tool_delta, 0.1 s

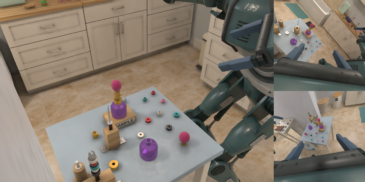R 109 233 904, -42 55 -72, -82 12 57, 110. L 210 250 472, -63 55 55, 44 -33 84, 97. Base. Camera 590, -2 61 79, 100 3 0

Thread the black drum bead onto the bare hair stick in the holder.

L475463531513493492464 B500500500
